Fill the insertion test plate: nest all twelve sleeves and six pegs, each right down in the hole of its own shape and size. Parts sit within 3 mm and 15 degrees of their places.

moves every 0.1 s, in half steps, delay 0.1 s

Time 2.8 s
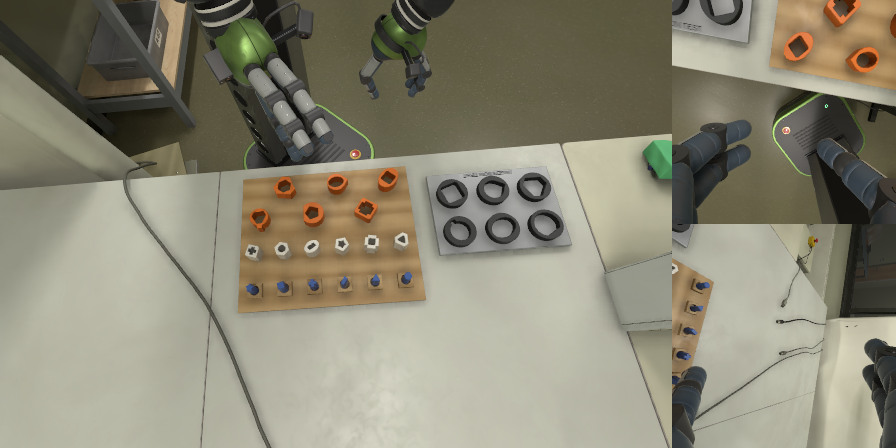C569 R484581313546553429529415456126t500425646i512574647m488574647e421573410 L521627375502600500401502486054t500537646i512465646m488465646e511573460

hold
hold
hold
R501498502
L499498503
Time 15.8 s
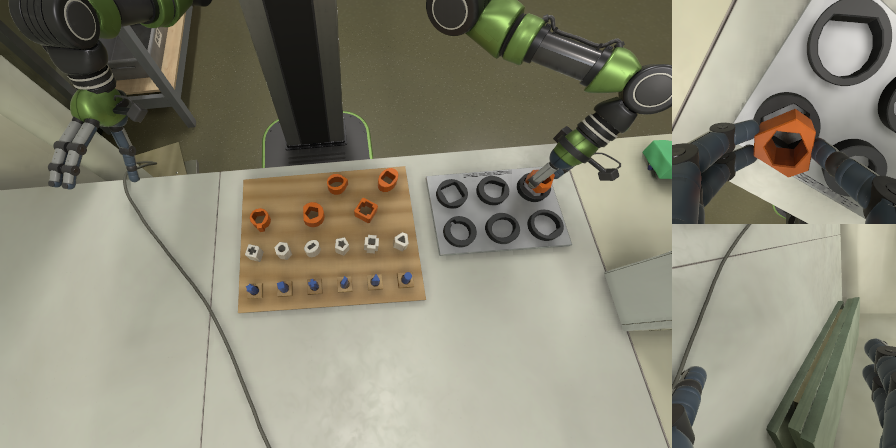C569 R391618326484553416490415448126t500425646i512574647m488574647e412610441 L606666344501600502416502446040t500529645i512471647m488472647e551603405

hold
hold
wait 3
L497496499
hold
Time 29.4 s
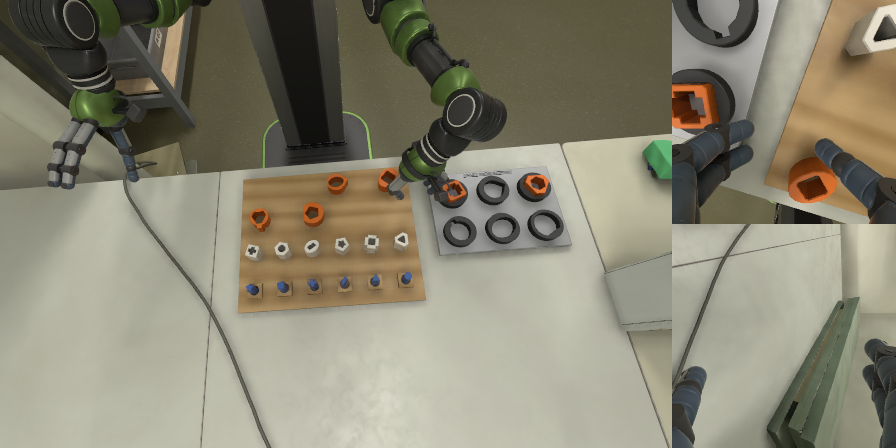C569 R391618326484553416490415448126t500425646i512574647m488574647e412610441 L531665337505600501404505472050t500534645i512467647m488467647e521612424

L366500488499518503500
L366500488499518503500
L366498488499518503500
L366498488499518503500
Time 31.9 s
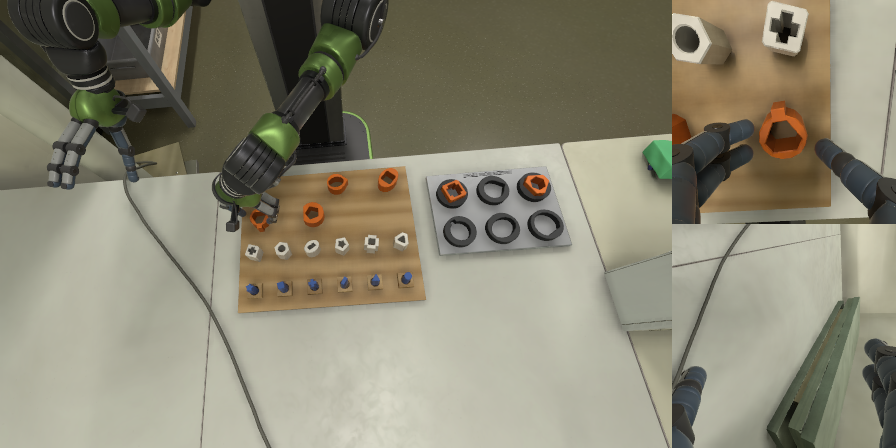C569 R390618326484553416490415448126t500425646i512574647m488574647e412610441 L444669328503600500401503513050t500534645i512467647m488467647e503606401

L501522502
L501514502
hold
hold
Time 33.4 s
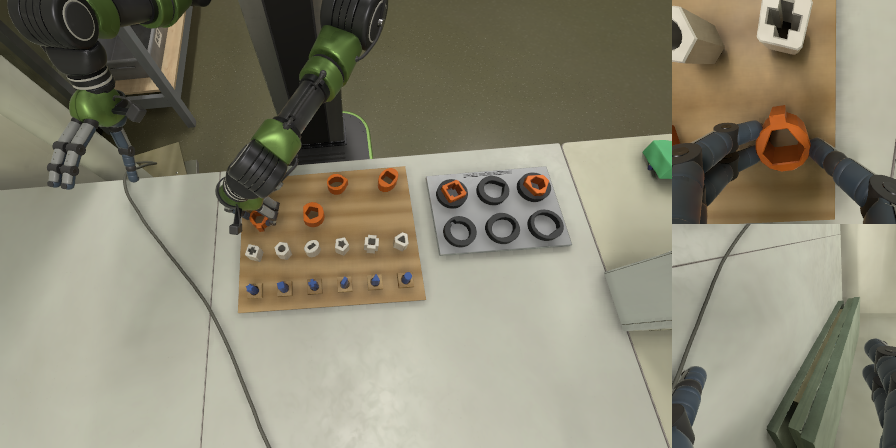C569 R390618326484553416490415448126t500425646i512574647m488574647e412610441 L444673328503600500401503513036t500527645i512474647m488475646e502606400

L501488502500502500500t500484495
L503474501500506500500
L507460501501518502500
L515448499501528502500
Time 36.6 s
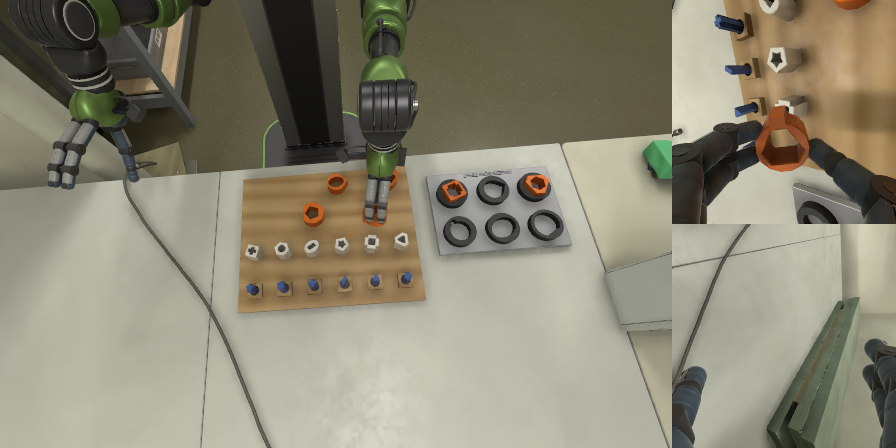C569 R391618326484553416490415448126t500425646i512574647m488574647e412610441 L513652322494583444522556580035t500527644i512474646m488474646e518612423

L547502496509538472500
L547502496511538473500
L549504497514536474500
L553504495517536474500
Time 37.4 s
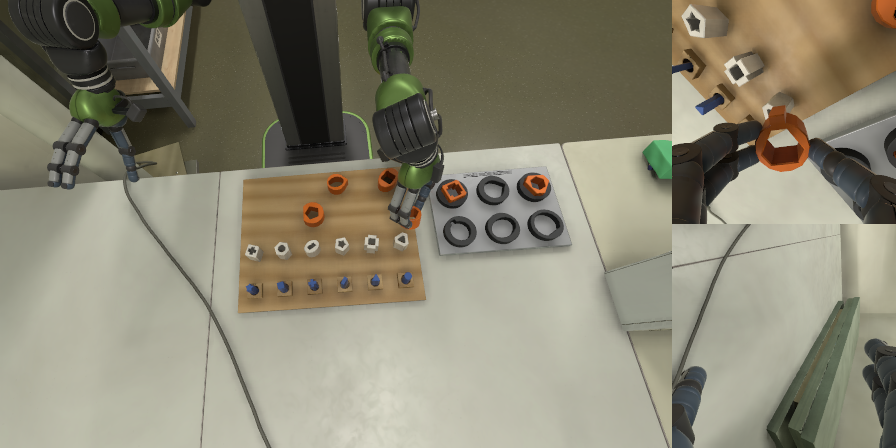C569 R391618326484553416490415448126t500425646i512574647m488574647e412610441 L530654320498593463568529567035t500527644i512474646m488474646e519611415

L566512491536526487500
L569514492538524491500
L573516490540520497500
L573520490540520501500
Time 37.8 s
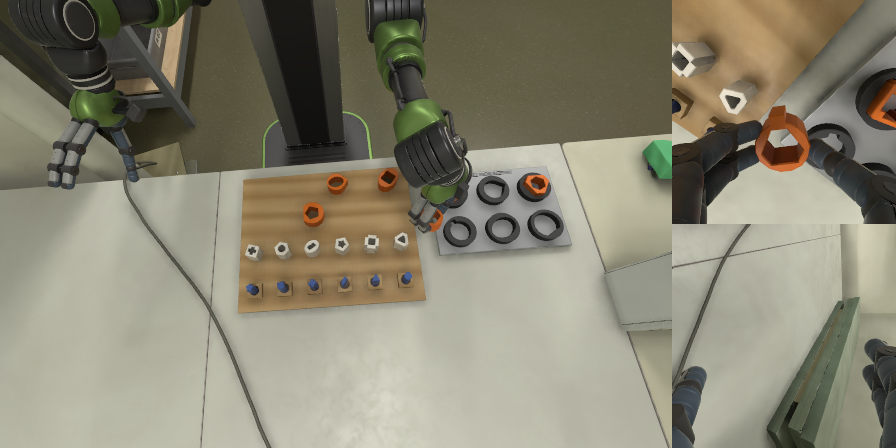C569 R391618326484553416490415448126t500425646i512574647m488574647e412610441 L542657319500599483580510559035t500527644i512474646m488474646e520609405

L573520490529526502500
L572518493513534500500
L562520495503538501500
L548522499497534499500
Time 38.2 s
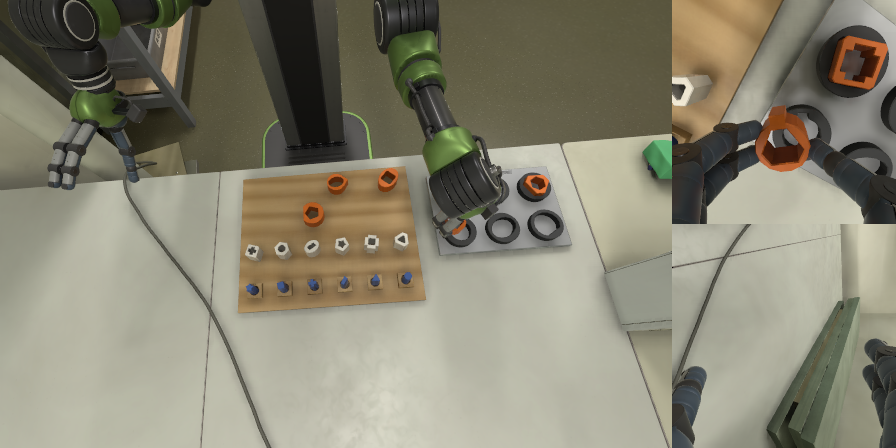C569 R391618326484553416490415448126t500425646i512574647m488574647e412610441 L554661317497600500589502546035t500527644i512474646m488474646e525605394

L529526502497526499500t500485496i500514496
L514524502499518498500
L504516500499510498500
hold
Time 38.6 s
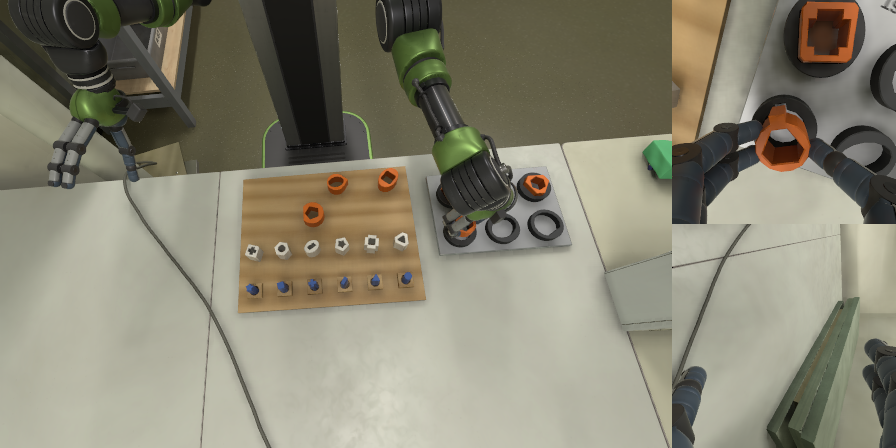C569 R391618326484553416490415448126t500425646i512574647m488574647e412610441 L559665317497600500595503532035t500527645i512474646m488475646e526606396

L500502500
hold
hold
L501502502499498503500
L500506500500498504500
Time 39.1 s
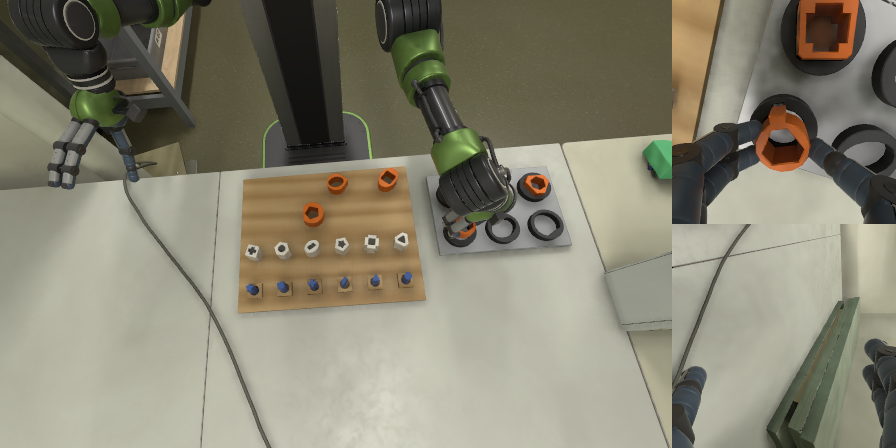C569 R391618326484553416490415448126t500425646i512574647m488574647e412610441 L560666317498600499595502531035t500527645i512474646m488475646e526606396

L500508500
L498506501
L499506503
L499506503
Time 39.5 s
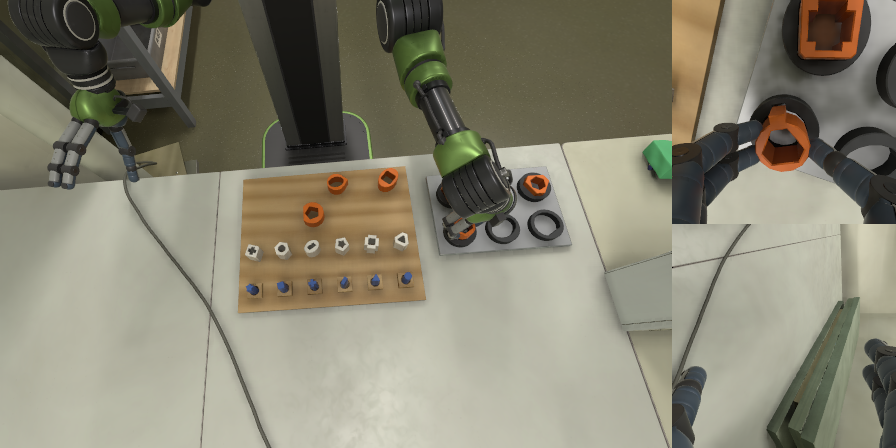C569 R391618326484553416490415448126t500425646i512574647m488574647e412610441 L560667317496600499595504532035t500527645i512474646m488475646e526606396

L499506503
hold
hold
hold
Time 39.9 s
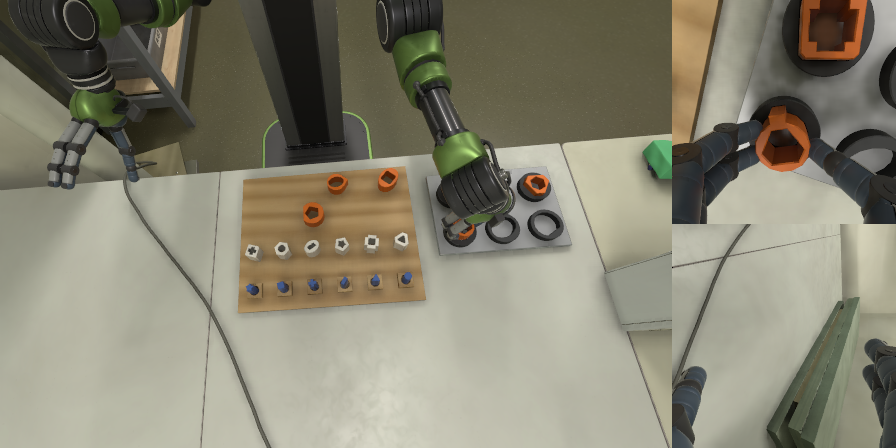C569 R391618326484553416490415448126t500425646i512574647m488574647e412610441 L560668317496600499595504532035t500527645i512474646m488475646e526606396

hold
L500504500
L500508500
L500510500
L501508502
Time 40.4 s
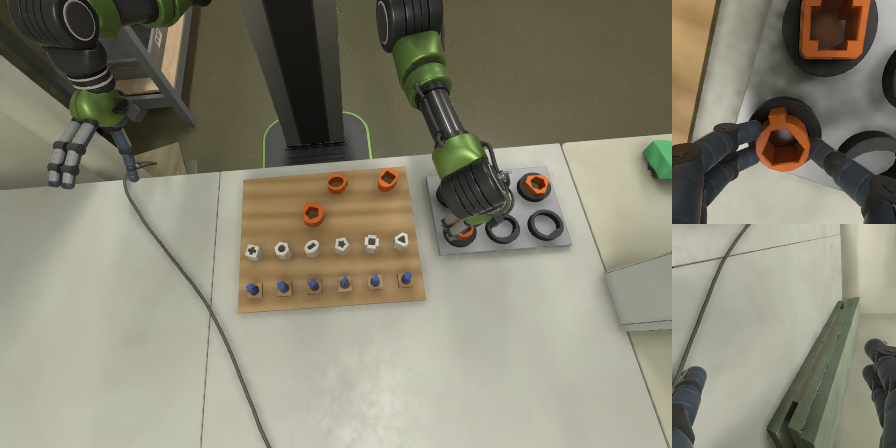C569 R391618326484553416490415448126t500425646i512574647m488574647e412610441 L560669317496600499595504532035t500527645i512474646m488475646e526606396

L499506503
hold
hold
Lt500489497i500511497m500510497
Lt500496499i500504499m500503499
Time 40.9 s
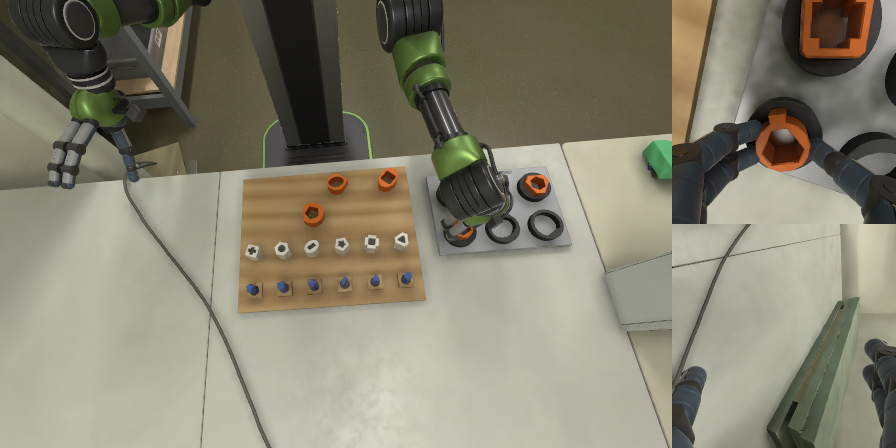C569 R391618326484553416490415448126t500425646i512574647m488574647e412610441 L560670317496600499595504532036t500527645i512474646m488474646e526605395

Lt500501500i500499500m500499500
Lt500502500i500498500m500498500
Lt500503500i500497500m500497500
Lt500504500i500496500m500496500
Lt500504500
Lt500504501
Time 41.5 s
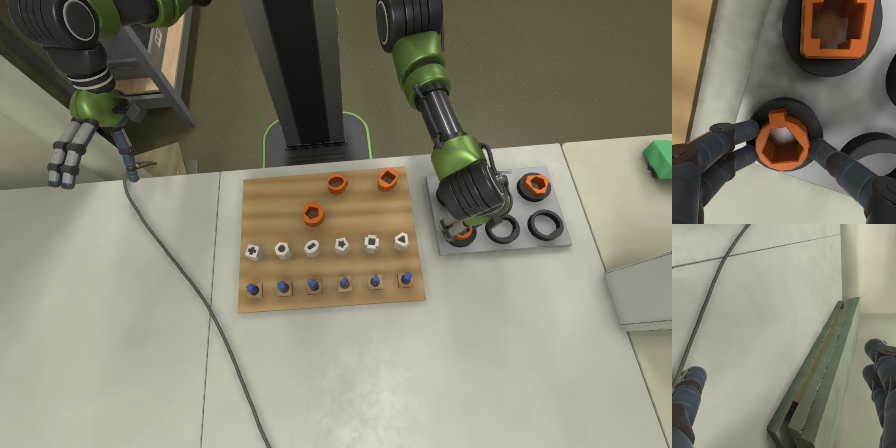C569 R391618326484553416490415448126t500425646i512574647m488574647e412610441 L559670317496600499595504532041t500529644i512471647m488471646e526605395

L501498502t500504501
L501486502
L495474504500502500500t500502500i500499500m500499500
L470466516500512500500
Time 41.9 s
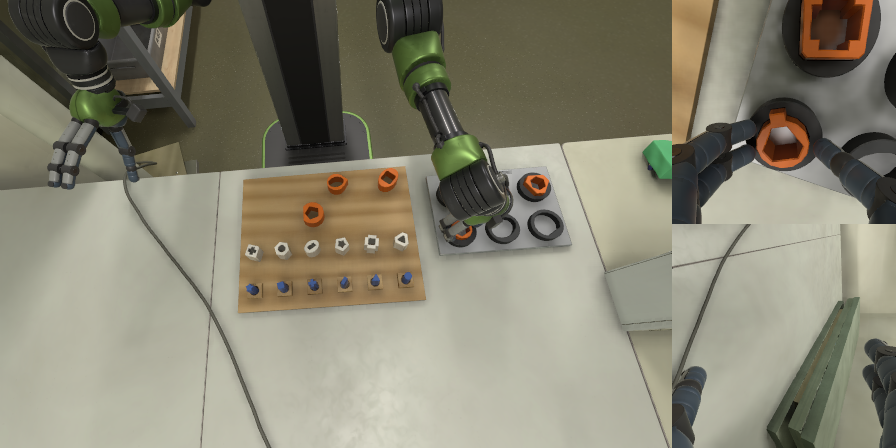C569 R391618326484553416490415448126t500425646i512574647m488574647e412610441 L559669317496600499595504532048t500534645i512469647m488469646e526606396

L438470529500526500500i500498500m500498500
L410480544500536500500
L394488552499542498500t500500501i500499500
L385494556499546498500
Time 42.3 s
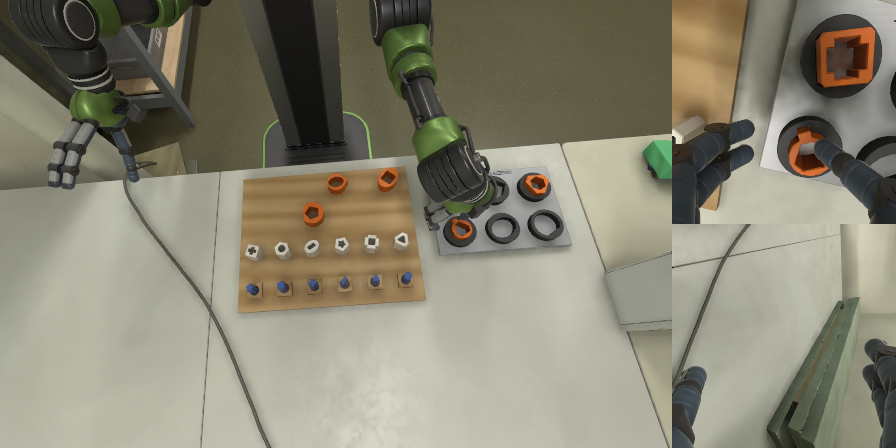C569 R391618326484553416490415448126t500425646i512574647m488574647e412610441 L549665322496600500598504518049t500534645i512467647m488467646e523608403

L383498557500548500500
L382500555500548500500
L384500554501546502500
L383500557498546501500
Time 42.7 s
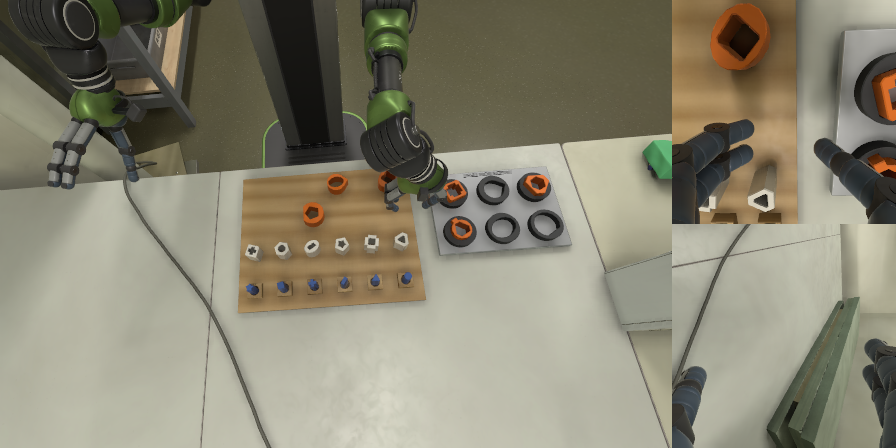C569 R391618326484553416490415448126t500425646i512574647m488574647e412610441 L529665331498600501599502490050t500534646i512467647m488467646e518611417

L383498557499546503500
L383498557501546502500
L385500556501546502500
L391502551501544502500
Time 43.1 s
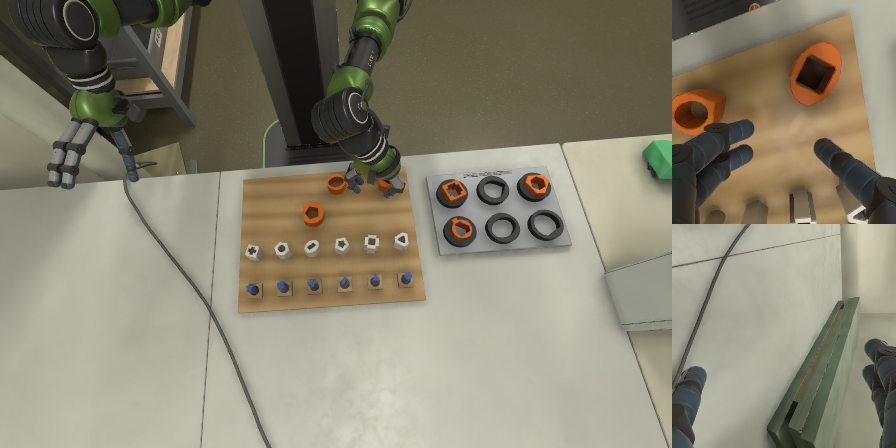C569 R390618326484553416490415448126t500425646i512574647m488574647e412610441 L508664340498600501593502463050t500534646i512467647m488467646e518612428

L401504549501540502500
L422506537501530502500
L447508527501522502500
L471506514
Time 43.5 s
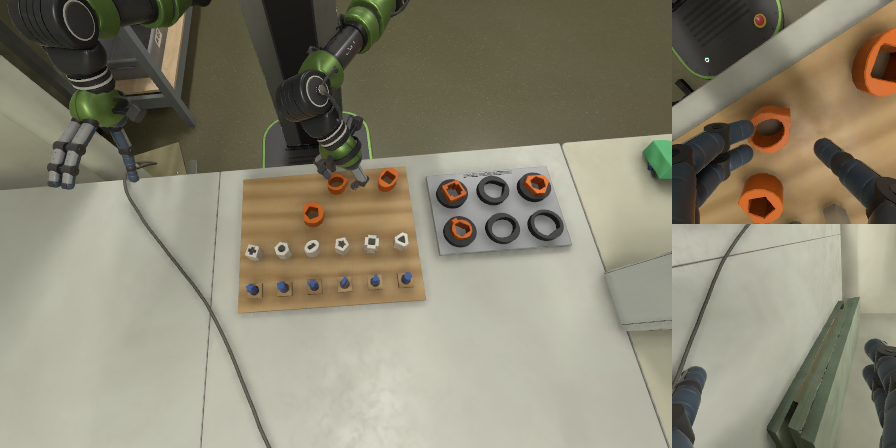C569 R390618326484553416490415448126t500425646i512574647m488574647e412610441 L492665348499600502582502443050t500534646i512467647m488467646e520612432

hold
hold
hold
hold
L501506502
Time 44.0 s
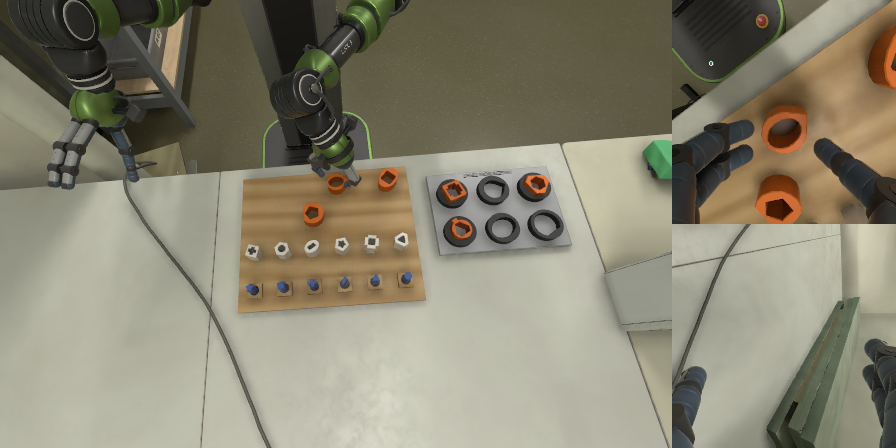C569 R390618326484553416490415448126t500425646i512574647m488574647e412610441 L490666349498600502580503441050t500534646i512467647m488467646e521612432

L503514501498500501500
L503522501
L501526502
L501524502
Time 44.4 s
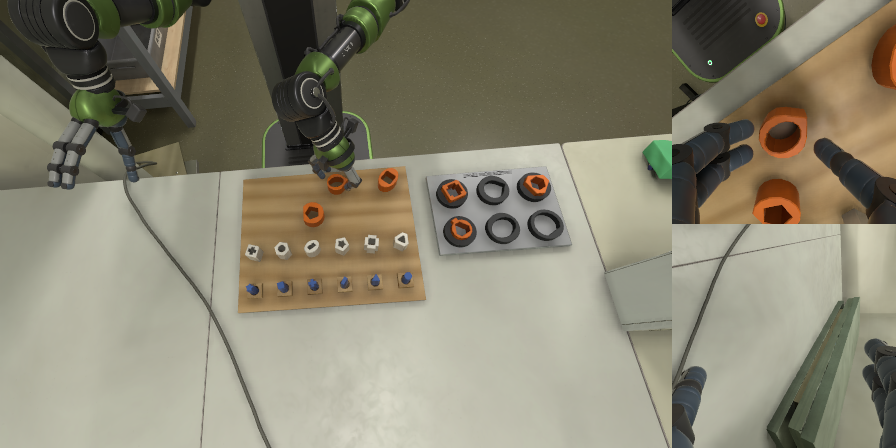C569 R390618326484553416490415448126t500425646i512574647m488574647e412610441 L490669348498600502580503441050t500534646i512467647m488467646e521612433

L501522502
L501514502
hold
hold
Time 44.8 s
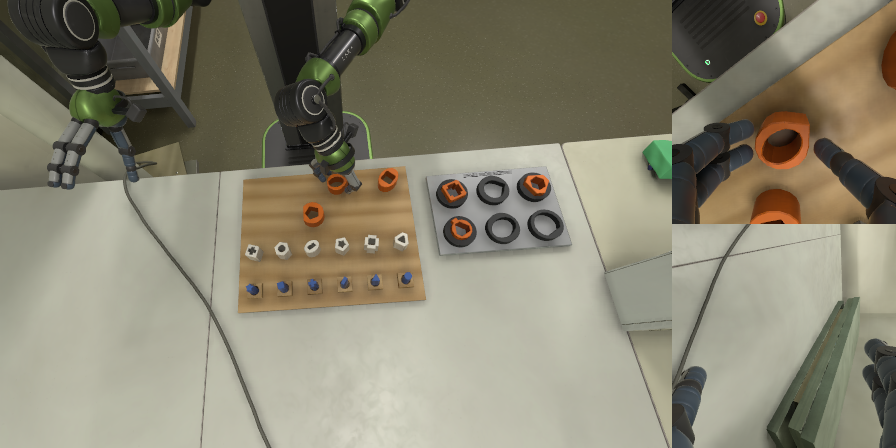C569 R390618326484553416490415448126t500425646i512574647m488574647e412610441 L490672349498600501580503441050t500534646i512467647m488467646e521612433

Lt500495500i500504500m500504500
Li500505500m500505500
Lt500494500i500505500
Lt500494500i500505500m500505500
Lt500494500i500505500m500505500
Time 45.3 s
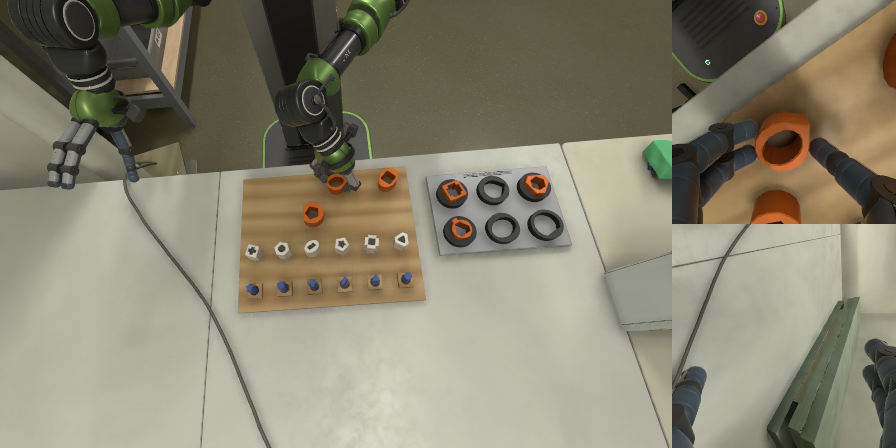C569 R390618326484553416490415448126t500425646i512574647m488574647e412610441 L490672349498600501580503440040t500528646i512472647m488471646e521612433

Lt500498499i500501500m500501500
Lt500493498i500505499m500504499
Lt500487495i500510497m500509497
L501498502t500483494i500513496m500513496
L500486500
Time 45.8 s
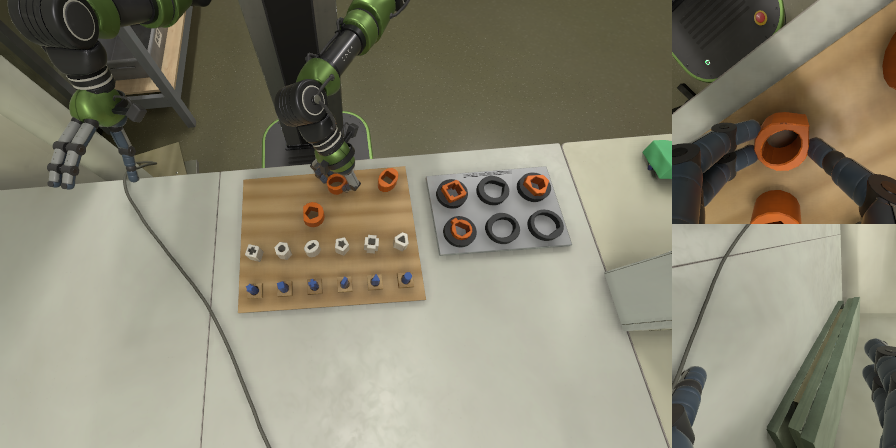C569 R390618326484553416490415448126t500425646i512574647m488574647e412610441 L490672349498600501580503440037t500526645i512473647m488472646e521612433

L503472501i500514496m500513497
L520452500500498500500
L543440497500496500500
L577446495500494500500
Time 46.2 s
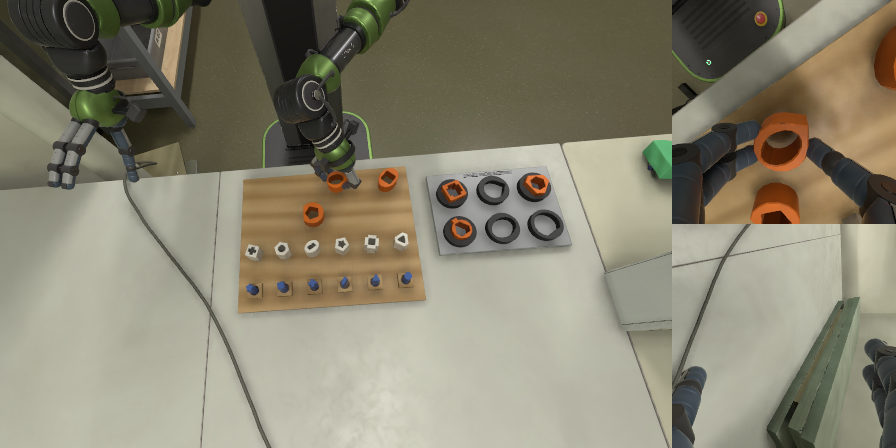C569 R390618326484553416490415448126t500425646i512574647m488574647e412610441 L491668348498600501580503441035t500525645i512473646m488473646e521612433

L603460494500492500500
L621478494500492500500
L627490493499492498500
L629496492499492498500
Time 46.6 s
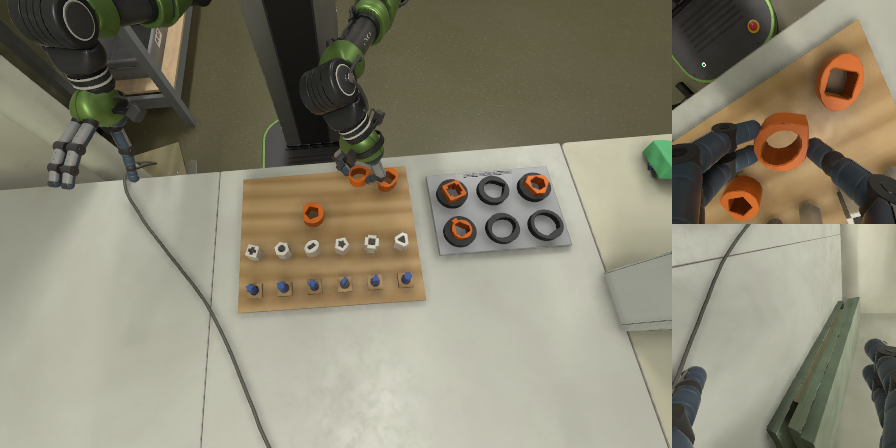C569 R390618326484553416490415448126t500425646i512574647m488574647e412610441 L506661347497600502583504444035t500525645i512473646m488473646e522612437

L628500491499492498500
L630500490499492498500
L630500490499492498500
L630498490499492498500
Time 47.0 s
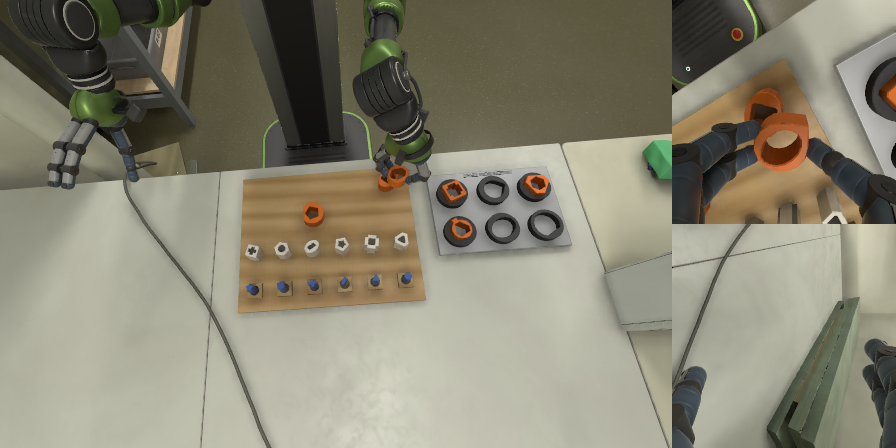C569 R391618326484553416490415448126t500425646i512574647m488574647e412610441 L528661346497600502585504448035t500525645i512473646m488473646e519611440

L629500492499492498500
L628500491498492496500
L629500492498492496500
L630500490499492498500
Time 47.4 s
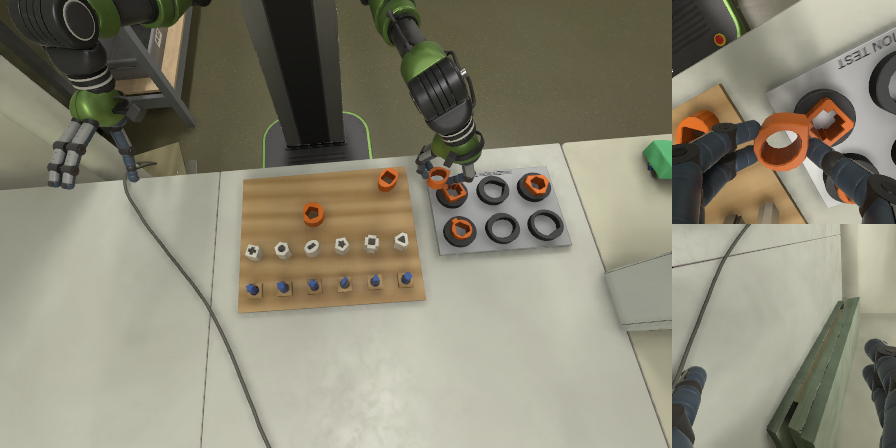C569 R391618326484553416490415448126t500425646i512574647m488574647e412610441 L550661344496600501588504452035t500525645i512473646m488473646e517612436

L628502491499492498500
L619508490499494498500
L603514494499494498500
L571522495
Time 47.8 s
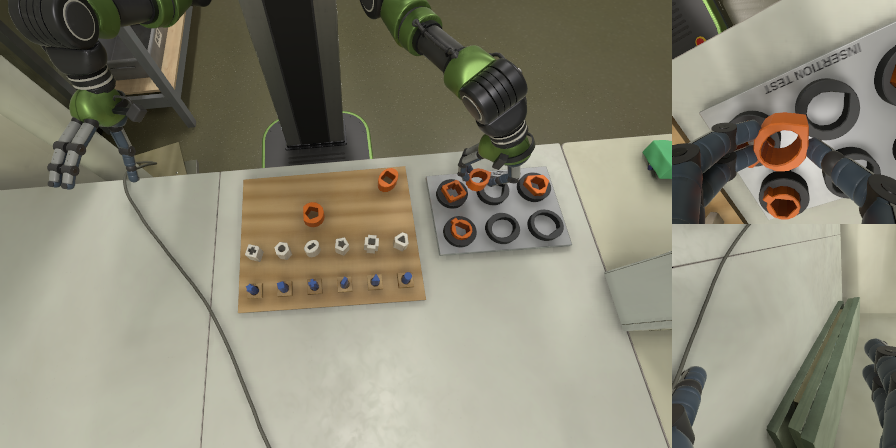C569 R391618326484553416490415448126t500425646i512574647m488574647e412610441 L572661342497600501590503456035t500525645i512473646m488473646e520612427

L541526498
L518520500499498498500
hold
hold
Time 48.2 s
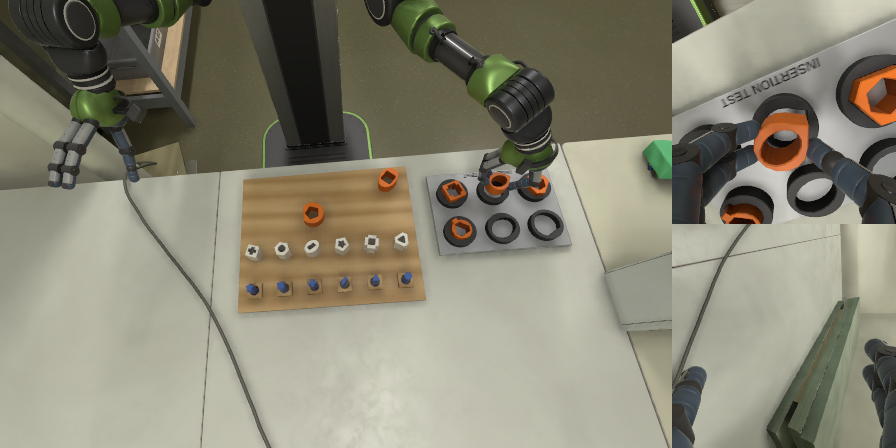C569 R391618326484553416490415448126t500425646i512574647m488574647e412610441 L582665342497600501591503458035t500525645i512473646m488473646e523612423

L498498501
hold
hold
hold
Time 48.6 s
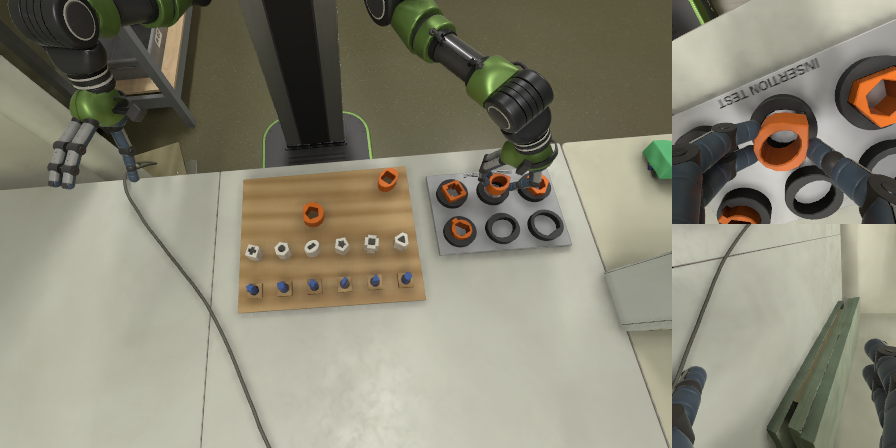C569 R391618326484553416490415448126t500425646i512574647m488574647e412610441 L582666342497600501591503458035t500525645i512473646m488473646e523612423

L500502500503502501500
L502506499504502503500
L502506499504502503500
L500506500
L500506500501500502500
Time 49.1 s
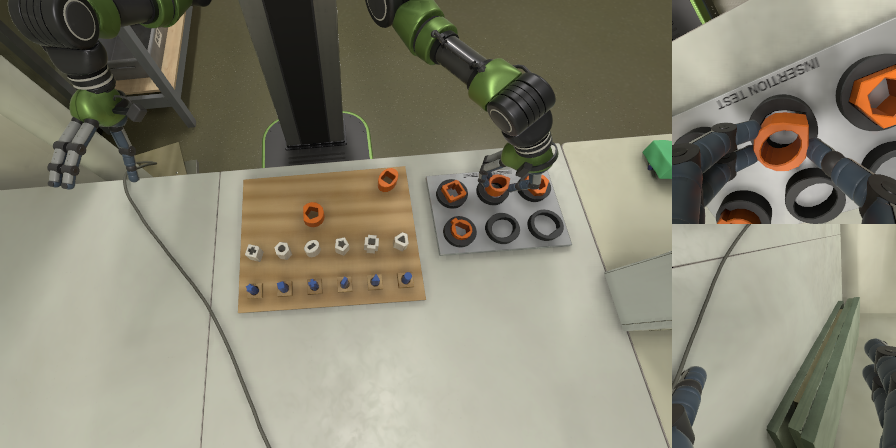C569 R391618326484553416490415448126t500425646i512574647m488574647e412610441 L582667341496600502590505457035t500525645i512473646m488473646e524612422

L499506503t500486496m500514496
L499510503
L499512503
L499514503
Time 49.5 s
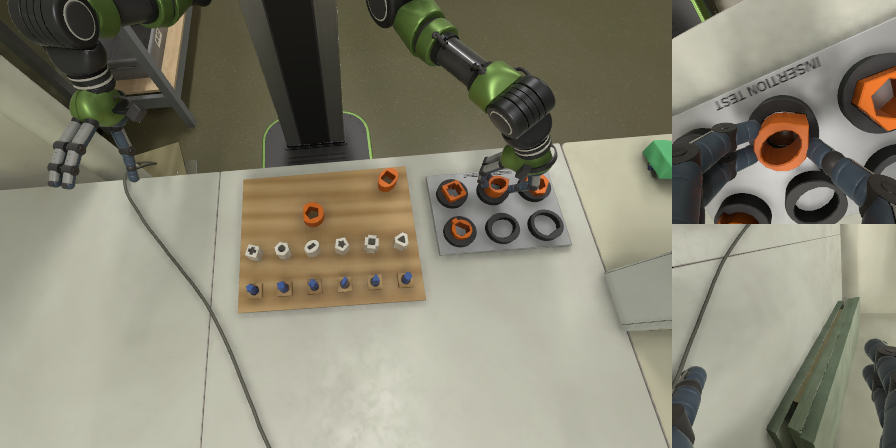C569 R391618326484553416490415448126t500425646i512574647m488574647e412610441 L582668341495600503590505457035t500525645i512473646m488473646e524612421

L501510502
L500506500
hold
hold
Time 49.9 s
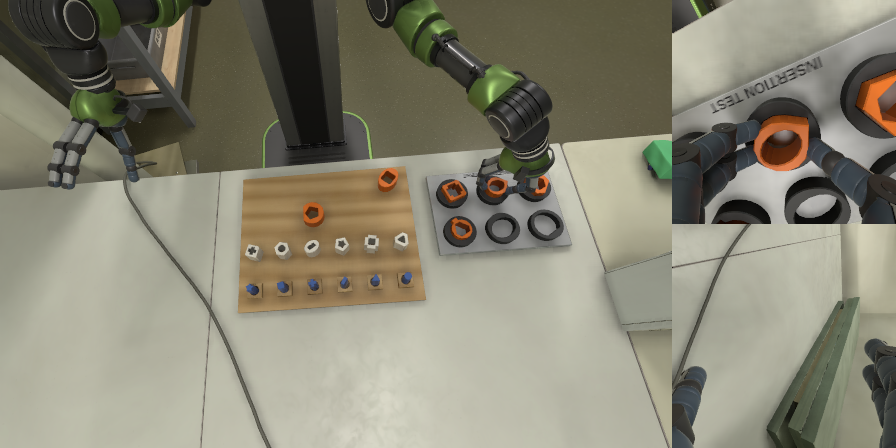C569 R391618326484553416490415448126t500425646i512574647m488574647e412610441 L582670341495600503590505458035t500525645i512473646m488473646e524612421

L499500503
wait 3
Lt500493498i500507498m500507498
Lt500499500i500501500m500501500
Lt500501500i500498500m500498500
Lt500503500i500497500m500497500
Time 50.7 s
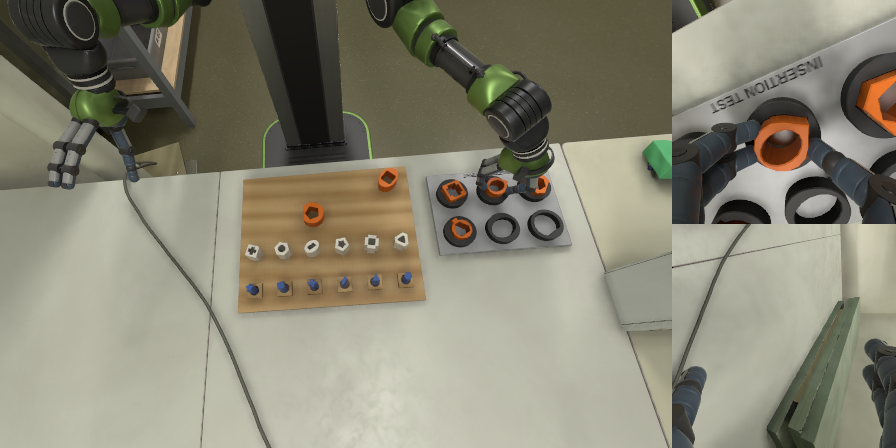C569 R391618326484553416490415448126t500425646i512574647m488574647e412610441 L582670342495600503590505457037t500526645i512473646m488472646e524612421

Lt500504500i500497500m500497500
Lt500504500i500497500m500497500
Lt500504500m500498500
Lt500504500m500499500
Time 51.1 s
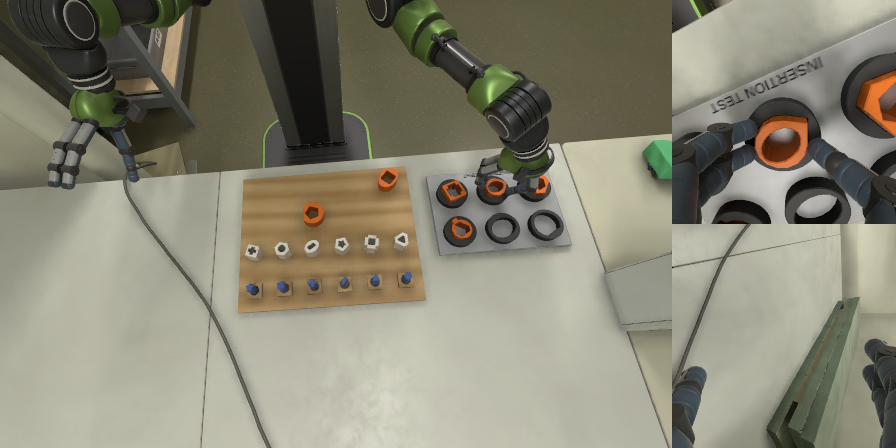C569 R391618326484553416490415448126t500425646i512574647m488574647e412610441 L582670342495600503590505458043t500529645i512469647m488469646e524612421

hold
hold
L500492500t500501501
L500480500
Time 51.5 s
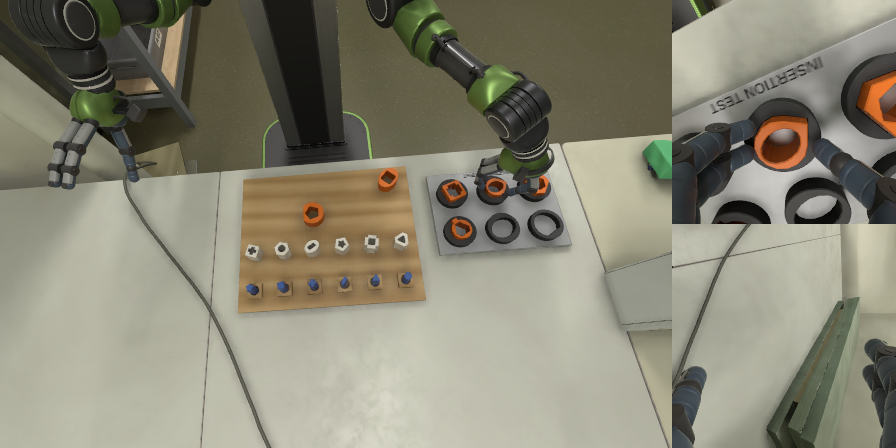C569 R391618326484553416490415448126t500425646i512574647m488574647e412610441 L582670342495600503590505458047t500532645i512468647m488468646e524612421

L484470503
L455468508
L423474514
L398482517499500498500
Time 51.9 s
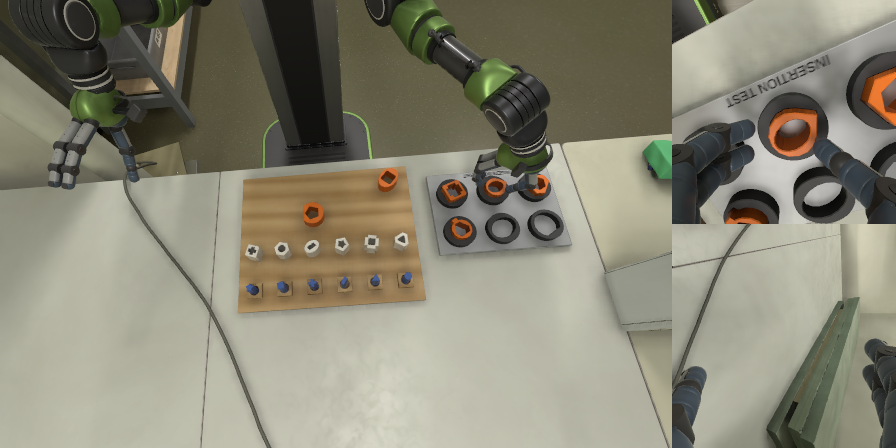C569 R391618326484553416490415448126t500425646i512574647m488574647e412610441 L578666342495600503590505457048t500533646i512468647m488468646e523612423

L383490519
L376496518
L376498518500500500500
L376500518
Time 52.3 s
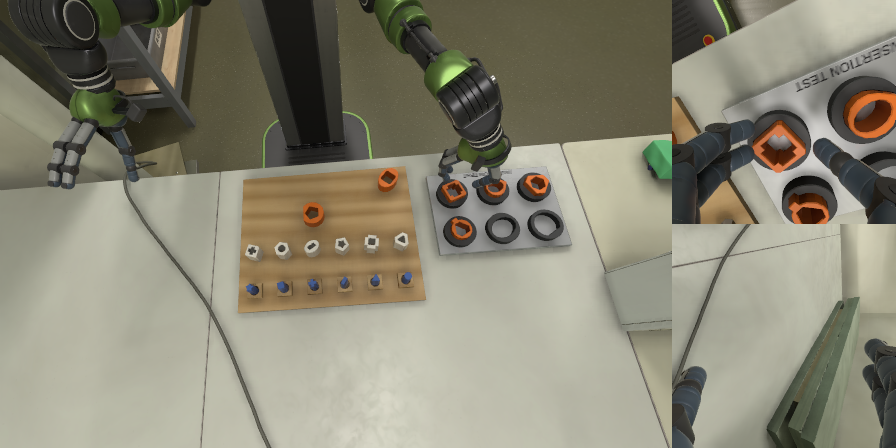C569 R391618326484553416490415448126t500425646i512574647m488574647e412610441 L558664345497600502590504457048t500533646i512468647m488468646e518612432

L376500518
L374500519498500501500
L381502519
L389502519
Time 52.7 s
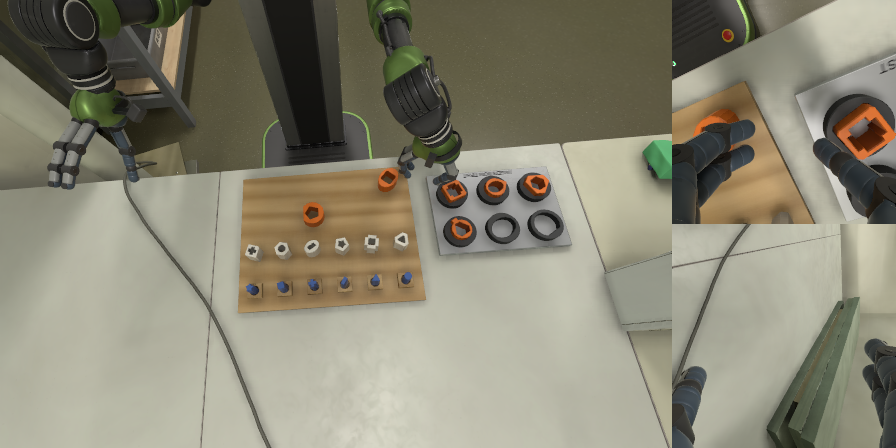C569 R391618326484553416490415448126t500425646i512574647m488574647e412610441 L537664347498600502590503458048t500533646i512468647m488468646e518612439

L410504516500498500500
L434506511
L461506505
L479504503
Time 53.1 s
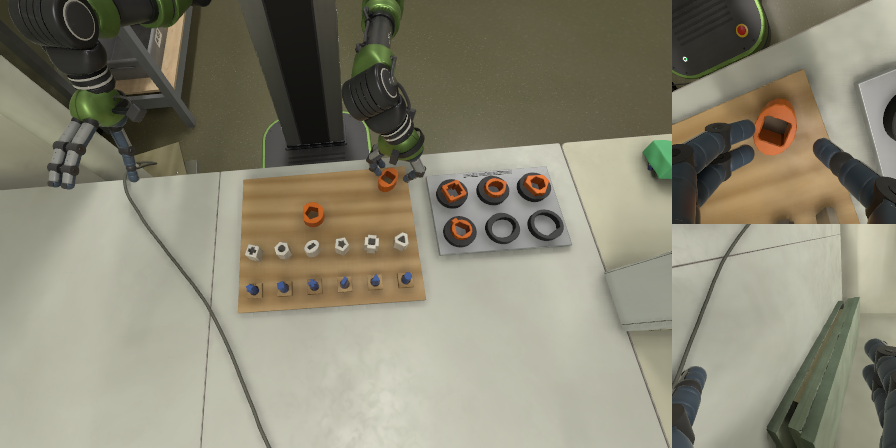C569 R391618326484553416490415448126t500425646i512574647m488574647e412610441 L522665350498600501591502458048t500533646i512468647m488468646e521611442

L492502502
hold
hold
hold
L501508502
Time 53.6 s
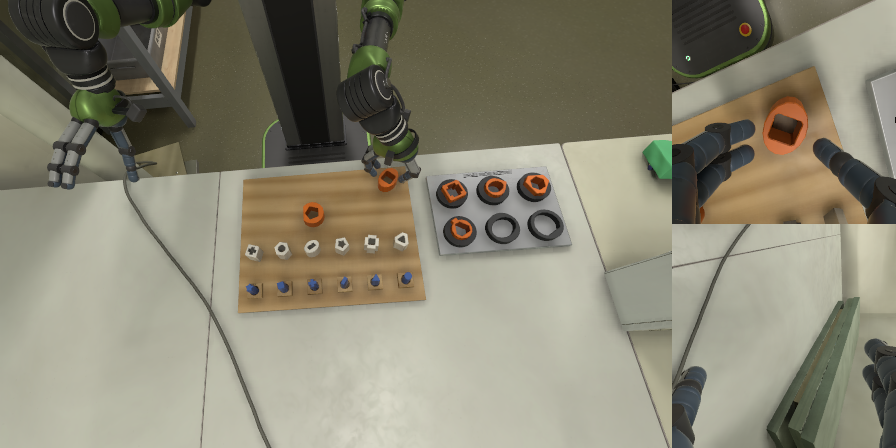C569 R391618326484553416490415448126t500425646i512574647m488574647e412610441 L521666350498600501591503458048t500533646i512468647m488468646e521611441

L501516502
L501522502498502501500
L501524502
L501526502
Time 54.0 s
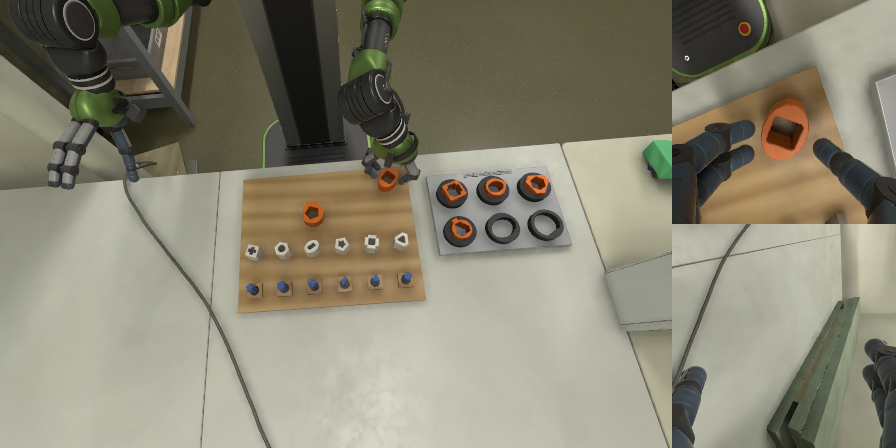C569 R391618326484553416490415448126t500425646i512574647m488574647e412610441 L521668350498600501591503458048t500533646i512468647m488468646e521611441

L501524502
hold
hold
hold
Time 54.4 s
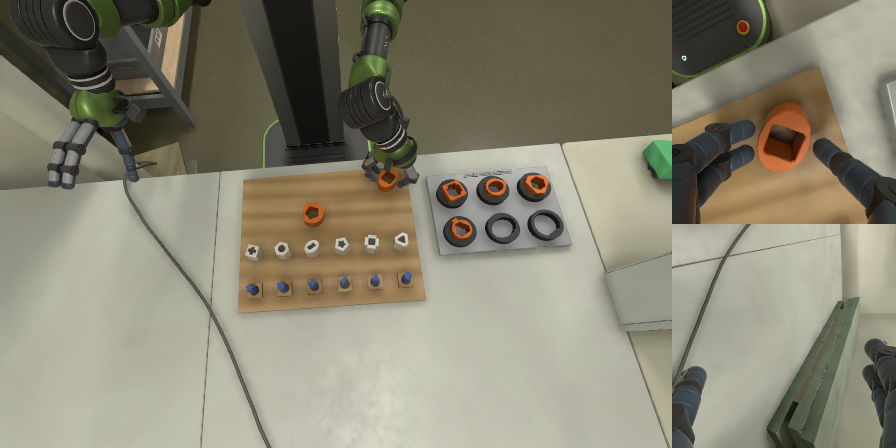C569 R391618326484553416490415448126t500425646i512574647m488574647e412610441 L521672350497600501591503458048t500533646i512468647m488468646e521611442

L500500500t500496500i500504500m500504500
Lt500495500i500505500
Lt500495500i500505500m500504500
Lt500495500i500505500m500504500
Lt500495500i500505500m500504500
Lt500500499i500500499m500504500
